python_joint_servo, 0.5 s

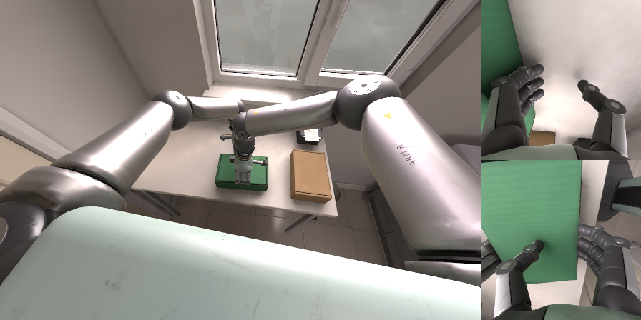R joints 92 -6 -122 83 -58 9 -6, 457 64 99, -5 -1 -100, -99 -10 6, 54, tips 0 -37 145, 23 35 146, 0 34 146, -23 34 146. L joints 79 7 -125 46 -49 21 -35, 644 103 26, 0 -14 -99, 100 9 -1, 56, tips 0 37 145, 23 -35 147, 0 -36 147, -23 -36 146. Torso joints 897. Base. Head 11 58. Camera 125 14 759, 52 10 -85, 19 -98 0
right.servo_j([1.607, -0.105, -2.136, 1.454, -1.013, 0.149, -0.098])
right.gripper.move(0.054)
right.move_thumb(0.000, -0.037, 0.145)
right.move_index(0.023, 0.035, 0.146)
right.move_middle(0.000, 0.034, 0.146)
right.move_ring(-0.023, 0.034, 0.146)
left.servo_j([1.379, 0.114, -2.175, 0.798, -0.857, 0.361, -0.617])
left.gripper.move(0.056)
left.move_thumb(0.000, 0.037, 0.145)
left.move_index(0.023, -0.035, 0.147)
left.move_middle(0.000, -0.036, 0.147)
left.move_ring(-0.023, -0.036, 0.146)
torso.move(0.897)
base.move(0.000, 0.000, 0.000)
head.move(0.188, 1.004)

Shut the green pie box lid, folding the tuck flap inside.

right.servo_j([1.578, -0.121, -2.148, 1.379, -1.016, 0.224, -0.146])
right.gripper.move(0.057)
right.move_thumb(0.000, -0.040, 0.145)
right.move_index(0.023, 0.035, 0.147)
right.move_middle(0.000, 0.036, 0.147)
right.move_ring(-0.023, 0.036, 0.147)
left.servo_j([1.379, 0.117, -2.175, 0.801, -0.855, 0.357, -0.618])
left.gripper.move(0.055)
left.move_thumb(0.000, 0.037, 0.144)
left.move_middle(0.000, -0.035, 0.147)
left.move_ring(-0.023, -0.036, 0.147)
head.move(0.186, 1.004)
